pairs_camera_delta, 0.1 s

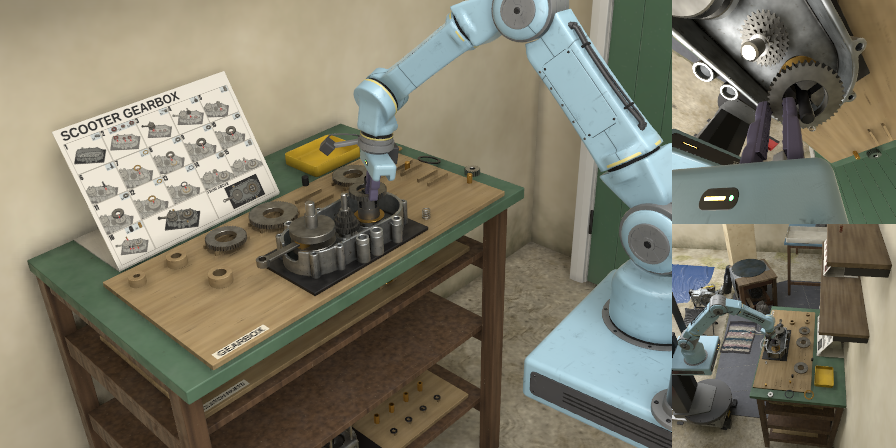R 68 -68 1568, -8 88 48, -22 -48 85, 15. Camera 847, -8 -86 -50

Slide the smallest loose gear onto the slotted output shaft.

position x=+0 y=+3 z=+2 rotation rx=+0.3 ry=-0.1 rz=+0.2 grip=-6
